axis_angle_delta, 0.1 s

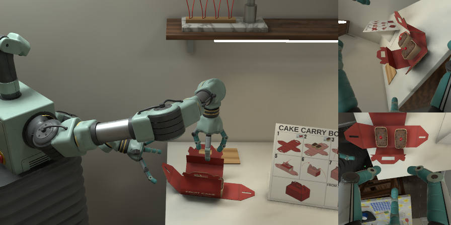R 514 -446 249, 0 -1 -100, 9 -100 1, 67, tips 0 -43 146, 35 20 146, -36 21 146. L 489 -241 135, 64 -71 -28, -73 -45 -52, 142, tips 0 109 127, 94 -55 130, -96 -55 128. Base. Camera -477 -1259 1102, 61 63 -48, 71 -70 0

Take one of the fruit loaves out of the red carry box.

right position: 0.0 0.0 0.0; gripper: 7.6; thumb: 0.0 -0.3 0.0; index: 0.5 0.2 0.1; middle: -0.4 0.2 0.1
left position: 2.6 -3.3 1.6; rotation: -0.68 0.12 -0.72 4.1; thumb: 0.0 0.0 0.0; index: 0.1 0.0 -0.1; middle: 0.0 0.0 0.0
base: 0.0 0.0 0.0
